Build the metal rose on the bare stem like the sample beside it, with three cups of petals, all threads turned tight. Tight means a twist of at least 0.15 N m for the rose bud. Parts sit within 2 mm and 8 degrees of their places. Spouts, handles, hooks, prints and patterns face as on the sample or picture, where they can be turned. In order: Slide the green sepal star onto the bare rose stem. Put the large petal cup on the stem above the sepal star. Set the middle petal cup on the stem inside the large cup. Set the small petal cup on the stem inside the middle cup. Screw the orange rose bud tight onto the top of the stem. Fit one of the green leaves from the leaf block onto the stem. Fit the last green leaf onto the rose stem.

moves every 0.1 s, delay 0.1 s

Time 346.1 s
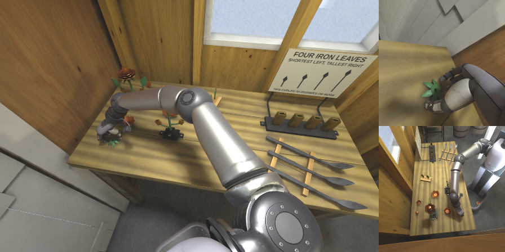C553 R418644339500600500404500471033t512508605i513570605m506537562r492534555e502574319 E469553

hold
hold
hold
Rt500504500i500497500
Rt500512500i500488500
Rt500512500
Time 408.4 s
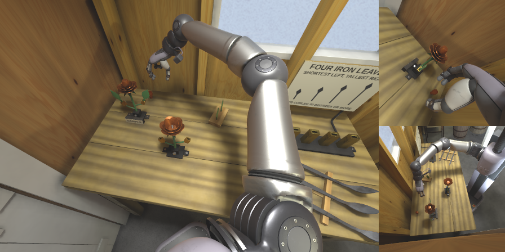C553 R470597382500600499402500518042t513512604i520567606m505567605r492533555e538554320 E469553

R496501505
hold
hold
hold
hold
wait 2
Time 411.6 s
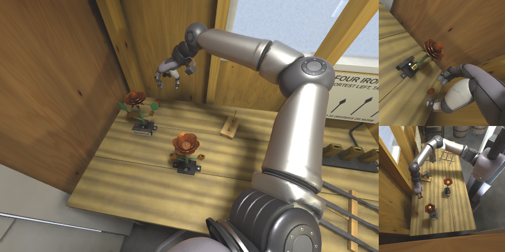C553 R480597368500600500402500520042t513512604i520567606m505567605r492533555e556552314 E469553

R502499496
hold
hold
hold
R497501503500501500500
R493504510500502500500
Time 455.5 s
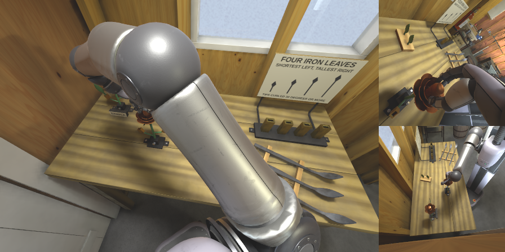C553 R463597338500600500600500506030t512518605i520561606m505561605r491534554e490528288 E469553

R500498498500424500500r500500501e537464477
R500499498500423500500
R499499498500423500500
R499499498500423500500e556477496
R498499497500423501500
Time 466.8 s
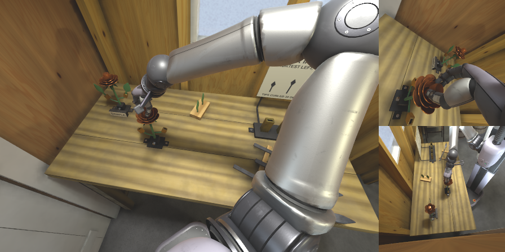C553 R463597338500600500423500563021t522524603i520556604m506559605r492535549e546523299 E469553

R499499498500499500500t497499500
R498499498500485500500t500502500i500499500r500500502
R499499498500468500500i500499500
R500500500500452500500
R501499501500444501500
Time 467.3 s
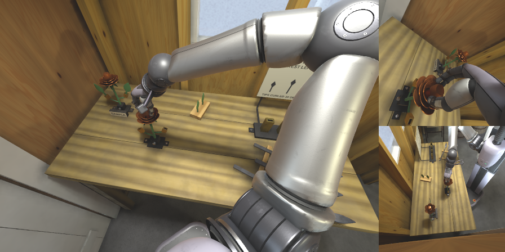C553 R463597338501600500416501554029t512518604i520560605m506560605r492534555e549527302 E469553

R501499501501440501500
R500498500501438502500
R500498499501437502500
R500499499500439502500
R499499499500452502500
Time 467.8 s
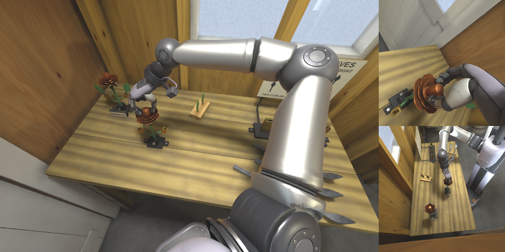C553 R463597338501600500402501481028t512519604i520559605m506560605r492534555e552547314 E469553

R499499499500470502500
hold
hold
hold
hold
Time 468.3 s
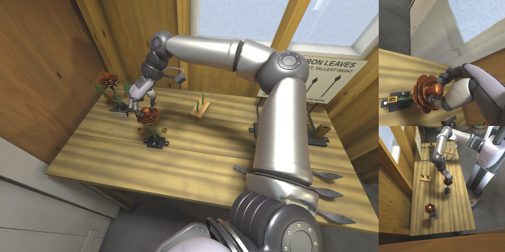C553 R463597338500600500418500442028t512519604i520559605m506560605r492534555e545551318 E469553

Rt500502500i500497500m500497500
Rt500510500i500494500m500490500
Rt500508500m500495500
Rt500502500i500494500m499494500
Rt501512496i499493498m499493497
Rt503528488i498486495m499486493r500500498
Rt506540478i497480491m499480489
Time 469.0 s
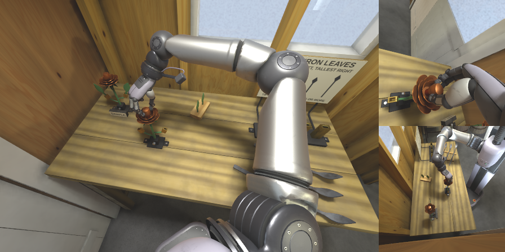C553 R463597338500600500419500442019t512523605i520554606m505554606r492534555e545551318 E469553

R499499499500507500500t506540477i497480491r500500497
R499499499500516499500t507540477i496479491m499479489
R499499498500522499500t506539478m500480489r500500498e516497494
R499499498500525500500t507537480i497479491m500481490r500500498
R499499499500525500500t507535482i502479492m500483491r500500498
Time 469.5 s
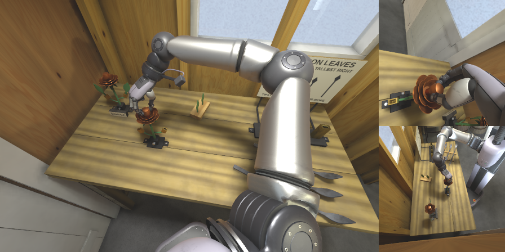C553 R463598338500600500412500452016t510525604i515555605m504553605r492534552e547550317 E469553

R499499499500523500500t508534483i504480492m501484492r500500498
R499499499500517500500t509532485i502481493m500485493r500500498
Rt508530486i498484494m498486493r500501498
Rt508527488i497486495m499488494
Rt509525490m500490495r500501499
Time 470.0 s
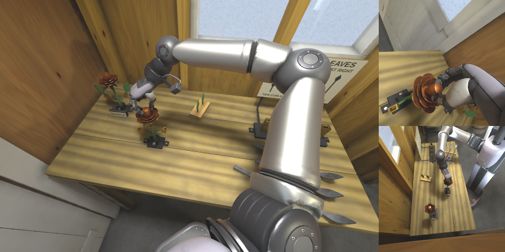C553 R463597338500600500403500477014t509525604i520554605m504551605r492534549e552548315 E469553

Ri497486495r500501499
Rt508525490
Rt507521492i497489496m500492496
Rt503509498i500495499m500497499
Rt500499500i501500500m500501500
Rt500498500i501502500m500502500
R500499497t501498500i500503500m500503500
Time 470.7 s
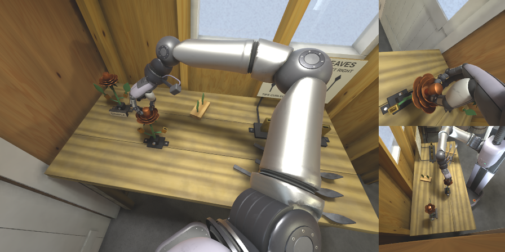C553 R463597338500600500402500478018t509523604i521555606m505552605r492536547e552548315 E469553

Rt501497500i500504500m500504500
Ri500502500
hold
R500499499500499500500t501499500i499500500m500501500r500499504
R500499499500482500500t502500500r500498505
R500500499500461500500t502501500i499499500r500498505
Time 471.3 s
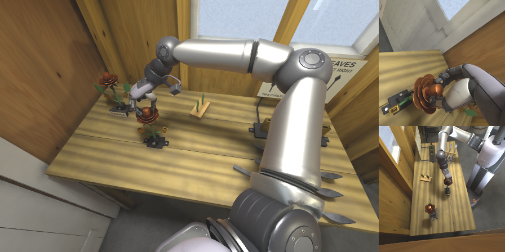C553 R463597338500600500402500478025t510520604i521558606m505557605r492535548e552548315 E469553

R499500499500458500500r500500504
R498500499500469501500t501501500r500500503
hold
Rt501502500i500496500m501498500
Rt501505500i500494500m501495500r500500501
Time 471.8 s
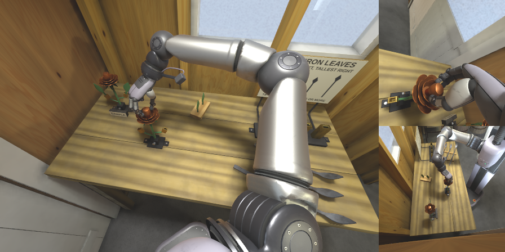C553 R463597338500600500418500442024t512520604i520557606m505557605r492534555e545551318 E469553

Ri500494500m500495500
Rt501500500i500498499m500499500
Rt501514496i499492497m499495497r500500499
Rt503530488i497485494m499487494r500500498
R500499499500501500500t506541477i496478490m499481490r500500497
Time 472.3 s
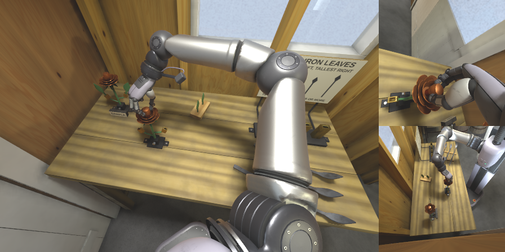C553 R463597338500600500419500441018t512523604i521553605m505554605r492534555e545551318 E469553

R499499499500507500500t506539478
R499499498500514499500t506539478i496477490m500481490r500500498
R500498497500520499500r500500498
R500498497500523500500r500500498
R499498498500520500500
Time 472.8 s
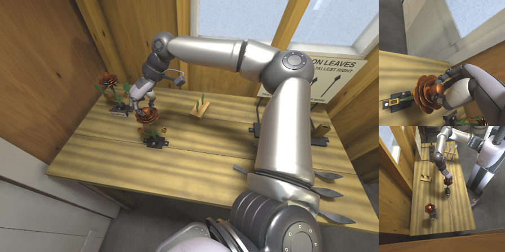C553 R463597338500600500412500453014t509525604i519553605m500551604r492534551e547550318 E469553

Rt511538478r500500498
hold
R498499500t512537479m505483491r500501498
hold
Rt512536481i497479491r500501499
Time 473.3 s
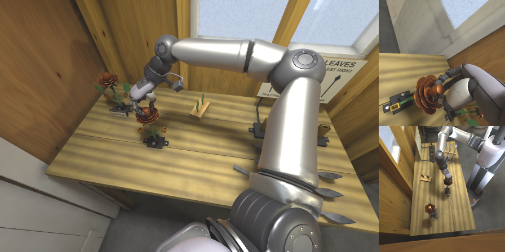C553 R463597337500600499406500465014t507525603i519552605m499551604r492534549e550549316 E469553

R498498500501501500500t512535481m505484492r500501499
R498499499501506500500t511534482m505485492
R499498496500512500500t506531484i490487494m504489494r500501499e507498497
R499498494500512500500t505528487i490486494m501489494e509498496
Rt504526488i490485494m499491495
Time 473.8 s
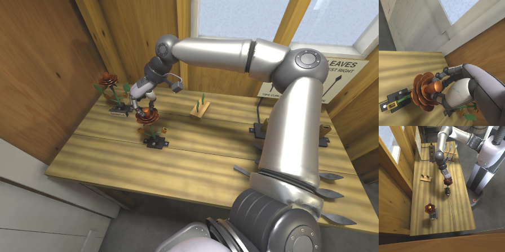C553 R463597338499600500404500473012t511527603i525554606m505550604r492536547e551548314 E469553

Rt505525489i494482493
hold
R499498495t508527488i495481493m501489495
Rt508529487
Rt507525489i495484494m501490495
Rt503511497i497494498m501496498
Rt500499500i499501500m500501500
Rt500498500i500502500m500502500
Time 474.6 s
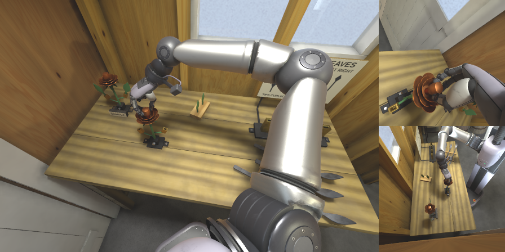C553 R463597338499600500403499478014t509526604i524554606m503550604r492536547e553548314 E469553

Rt500498500i500503500m500503500
Rt501498500i500505500m500503500
Rt503496500i499506500m500507500r500499503
Rt504496500i498504499m501508500r500498505
Rt504497501i497501500m502505501r500498506
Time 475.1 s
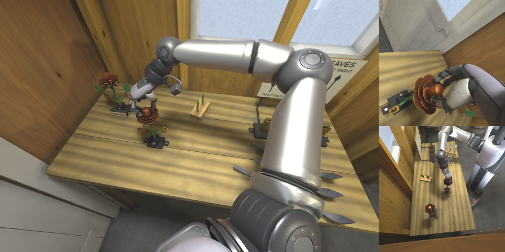C553 R463597338499600500403499477026t510520604i523560606m503557604r492535549e552548315 E469553

Rt502499501m502501501r500499505
hold
Rt500501500r500500502
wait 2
R500494499t500497500i500502500m500503500
R500488499500500499500t500503500i500496500m500497500
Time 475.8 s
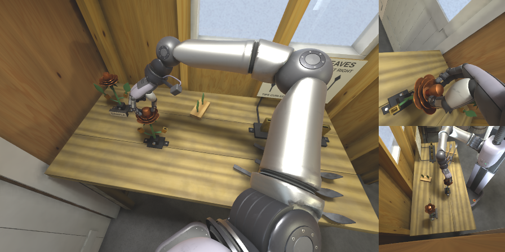C553 R463597338500600500403500477029t512519605i520560606m505560605r492534555e552548315 E469553

R500482499t501508499i499494499m500496499
R500480500t500504500i499496499m500497500
R505483505500502500500t501509498i499494499m500496499
R511487512500505500500t500499500i500501500m500499500
R523491524500509500500
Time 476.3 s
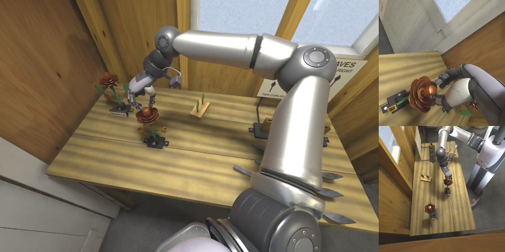C553 R464591339500600500402500478017t513526604i519554605m505556605r492534555e552546314 E469553

R533494535500513500500
R543500545500516500500
R548505550500518500500
R550515551500519500500e522519497
R549524549500519500500e520519497
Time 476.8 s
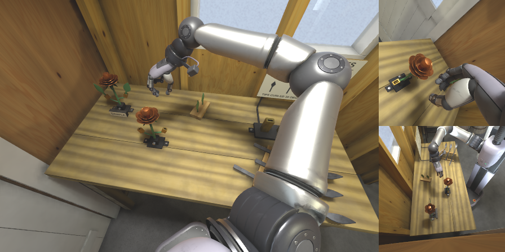C553 R476590351500600500400500494021t513523604i520557605m505556605r492534555e559548312 E469553

R548534547500520499500e518521498
R547539545501520499500
R547541545501520499500
R547540546501520499500
R547537546500520500500
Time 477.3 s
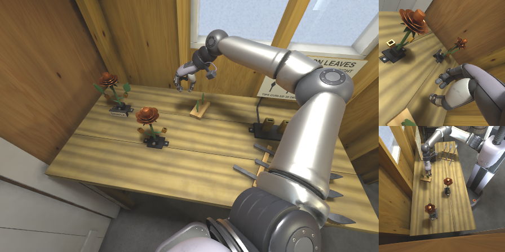C553 R496604372500600500403500522021t513522604i520557605m505556605r492534555e565556311 E469553

R546532546500519500500
R541526541500517500500
R534520534501514499500
R523515523501510499500
R514511514
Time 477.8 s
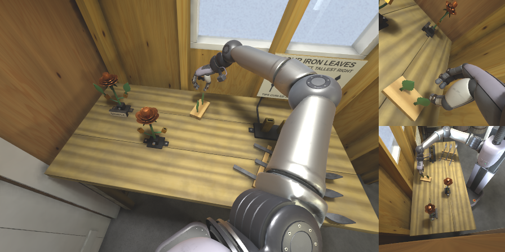C553 R513615388500600499410500544021t513522604i520557605m505556605r492534555e565561313 E469553

hold
hold
hold
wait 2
R499503498
R499508498
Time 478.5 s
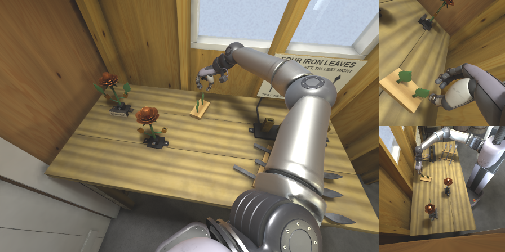C553 R515618391500600500412500547021t513522604i520557605m505556605r492534555e564562314 E469553

R499516498500501500500
R499522498
R499526498
R499527498
R499524498
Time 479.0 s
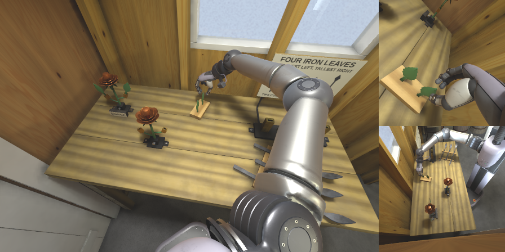C553 R515625390500600500412500548021t513522604i520557605m505556605r492534555e564564314 E469553

R499519499
R499511499
hold
hold
hold
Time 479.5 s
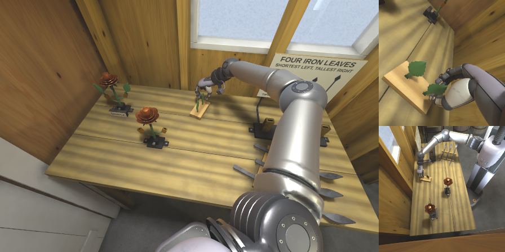C553 R515631390500600500412500548021t513522604i520557605m505556605r492534555e563566315 E469553

hold
Rt500504500i500496500m500496500
hold
Ri500496500m500496500
Rt500503500i500495500m500496500
Rt500503500m500496500
Rt500503500i500495500m500496500
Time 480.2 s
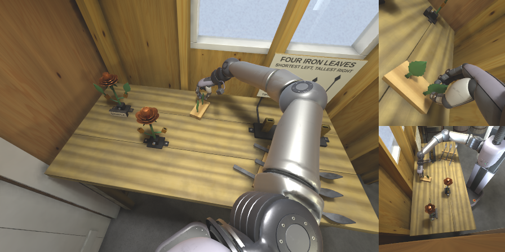C553 R515631390500600500412500548012t513527604i520552605m505551605r492534555e563566315 E469553

Rt500503500i500495500m500496500
Rt500503500i500495500m500496500
Rt500503500i500495500m500496500
Rt500504500i500496500m500495500
Rt499500500i500499499m501500500
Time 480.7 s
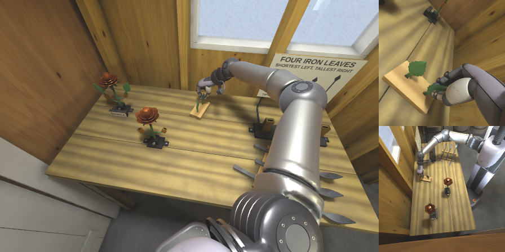C553 R515631390500600500412500548002t513531604i520545606m505545605r492534555e563566315 E469553

Rt500505498i499497498m500499498
Rt501509497i499496498m500497498r500500498
Rt502512495i499498498m499496497
R500497499t502511496i499498498m499496498r500500497
R500492499t502513496i499497498m499495498
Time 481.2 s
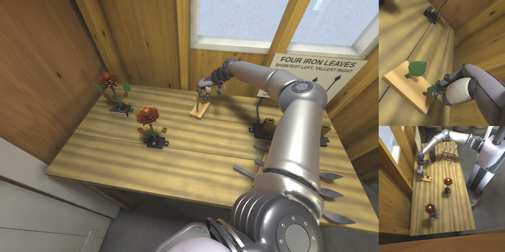C553 R515631390500600500412500548000t512531604i519541605m505544604r492534554e563566315 E469553

R500484499t502512496r500500498
R499477499r500500498
R499470499500502499500
R498463498500506498500t502512496r500500498e506487494
R495455496500512496500
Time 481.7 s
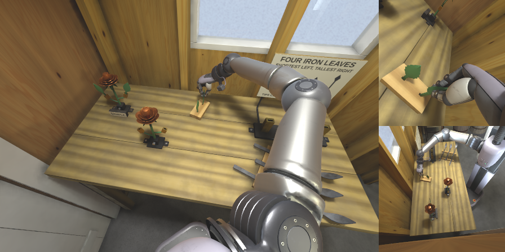C553 R515626390500600500412500548000t512531604i519541605m505544605r492534550e563564314 E469553

R489446493500517495500r500501498
R481443487500520493500
R472446481501521493500
R462455475501522492500
R452466469502523492500r500501499
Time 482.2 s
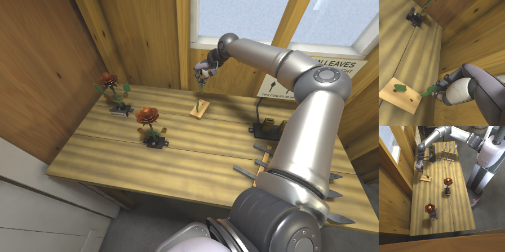C553 R510607387507600499424506565000t512531604i519541605m505544605r492535548e564554311 E469553

R444477465502524492500e464454493
R438486464503525492500e451454494
R435491464503524492500e440458494
R433492466504524492500e430463493
R432492468504523492500e423470491
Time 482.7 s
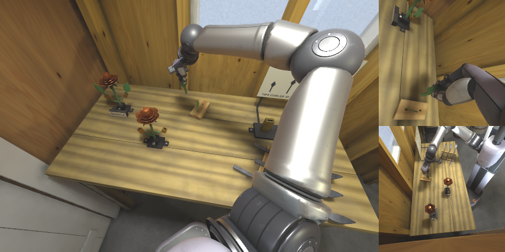C553 R490597376518598498448511585000t512531604i519541605m505544605r492536547e550536308 E469553

R432490470505523492500e419479489
R431490469505522492500e418487487
R432491467505522492500e418495484
R434495463506521492500e420502481
R436500458506521491500e422510478
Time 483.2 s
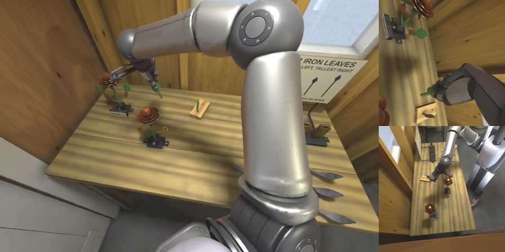C553 R465594364528596497477509597000t512531604i519541605m505544605r492536547e520527304 E469553

R442507454506520491500e427516476
R448515451507519492500e433521476
R460523455506517492500
R474528462506515493500
R488528473504512495500
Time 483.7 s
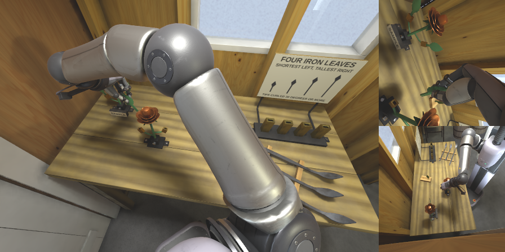C553 R445596350537593496502503600000t512531604i519541605m505544605r492536547e493532296 E469553

R498524484503508497500
R503517492
R503510496
R502505498
hold
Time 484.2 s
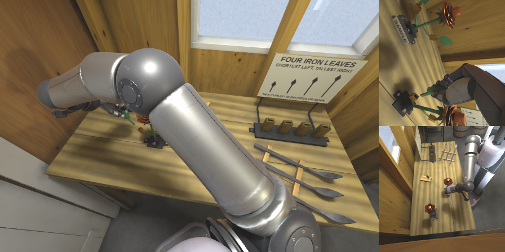C553 R441605341541591496515498599000t512531604i519541605m505544605r492536547e486537293 E469553

Rt503513496
hold
hold
hold
hold
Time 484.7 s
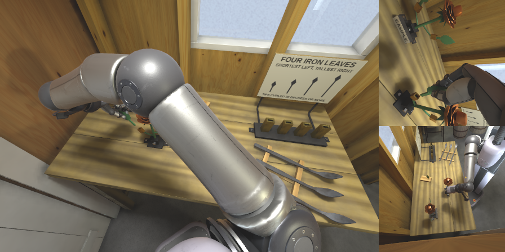C553 R441606341541591496515498599000t512532604i519542605m505544605r492536547e485537293 E469553

R501498500
hold
hold
R500499499
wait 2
R502504499502503499500
R503508500503507499500
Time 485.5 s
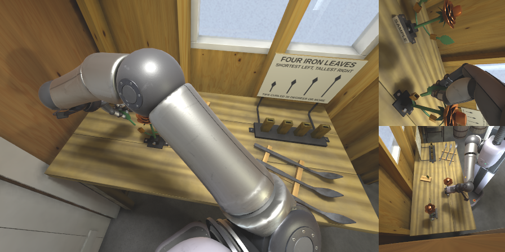C553 R442606342541591496515498599000t513532604i519542605m505544605r492536547e486537293 E469553

R505512500504509498500
R505513500504510498500
R504511500
hold
hold
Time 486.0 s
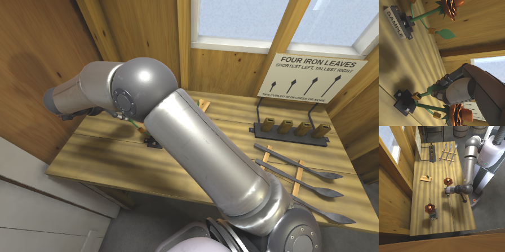C553 R443610342543590495525494597000t513532604i519542605m505544605r492536547e483540293 E469553

hold
hold
hold
R501500499499501500500
R501501499
R502502499
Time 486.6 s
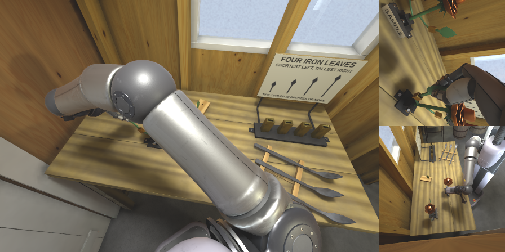C553 R443611342543590495526493596000t513532604i519542605m505544605r492536547e482541293 E469553

R502502499
R502503499
R503504498
R503506498
hold
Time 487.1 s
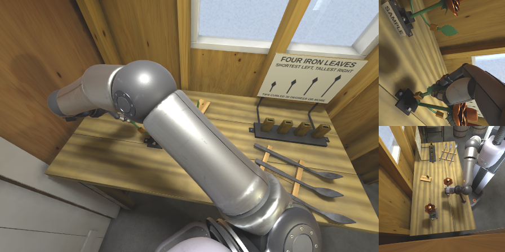C553 R444612342543590494527494596000t513532604i519542605m505544605r492536547e483541294 E469553

hold
hold
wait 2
R500497499501499501500
R499495499t502513495m500496498
R499494499502497503500
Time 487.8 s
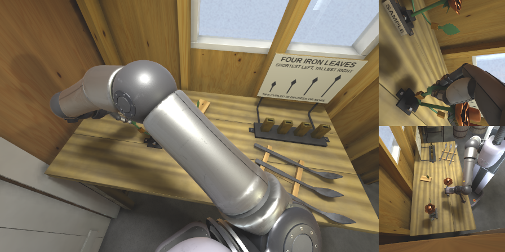C553 R445613342543590494527494596000t513532604i519542605m505544605r492536547e483541294 E469553

R500494498502496504500
hold
hold
hold
hold
